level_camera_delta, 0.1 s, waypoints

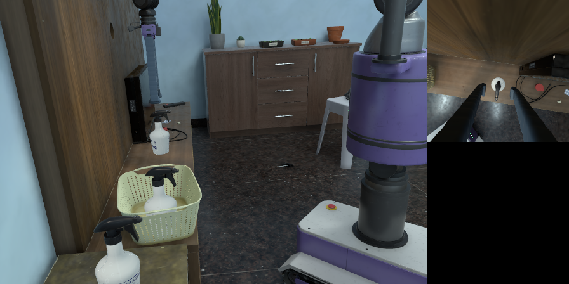R -277 309 1554, 0 100 -2, -10 1 100, 99. Camera 565, -2 33 94, 100 5 0

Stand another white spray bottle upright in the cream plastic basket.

R499510506502500501500
